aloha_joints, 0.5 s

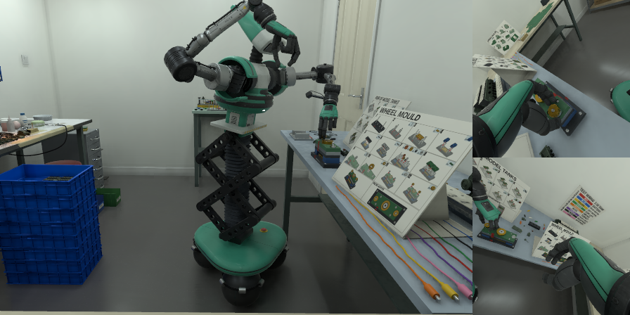R joints 73 104 -16 121 115 -90 15, 334 -345 1202, 1 0 -100, 97 26 1, 24, tips 15 27 125, 23 66 126, 6 67 125, -10 40 66, -21 39 59. L joints 108 39 -106 115 98 -41 -10, 415 -24 903, 1 0 -100, -15 99 0, 35, tips 15 -22 124, 24 -71 125, 6 -71 125, -10 -40 66, -22 -39 59. Torso joints 220. Base. Camera 744 -1418 1164, -47 84 -26, 87 49 2
[1.886, 0.681, -1.856, 1.999, 1.714, -0.712, -0.177, 0.36, 0.015, -0.022, 0.124, 0.024, -0.071, 0.125, 0.006, -0.071, 0.125, -0.010, -0.040, 0.066, -0.022, -0.039, 0.059, 1.279, 1.822, -0.283, 2.116, 2.015, -1.564, 0.254, 0.25, 0.015, 0.027, 0.125, 0.023, 0.066, 0.126, 0.006, 0.067, 0.125, -0.010, 0.040, 0.066, -0.021, 0.039, 0.059, 0.220, 0.000, 0.000, 0.000]

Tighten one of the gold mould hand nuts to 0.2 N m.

[1.887, 0.682, -1.856, 2.000, 1.707, -0.711, -0.175, 0.34, 0.015, -0.023, 0.124, 0.023, -0.071, 0.125, 0.006, -0.070, 0.126, -0.010, -0.040, 0.066, -0.021, -0.039, 0.060, 1.277, 1.820, -0.281, 2.116, 2.013, -1.565, 0.255, 0.25, 0.015, 0.027, 0.125, 0.023, 0.066, 0.126, 0.006, 0.066, 0.125, -0.010, 0.040, 0.066, -0.021, 0.039, 0.059, 0.220, 0.000, 0.000, 0.001]
